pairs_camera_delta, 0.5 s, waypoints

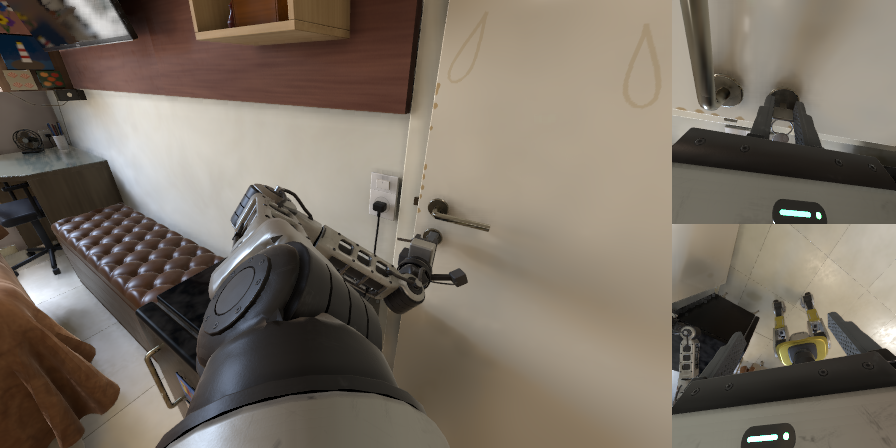R 293 46 1, 0 88 47, 17 47 -87, 110. L 232 45 682, 51 -41 76, -1 88 48, 26. Camera 1343, 0 -88 -47

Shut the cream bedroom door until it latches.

R: position x=+0 y=+0 z=+0 | L: position x=+26 y=-20 z=+38 rotation rx=+0.5 ry=+2.6 rz=+2.0 grip=-26
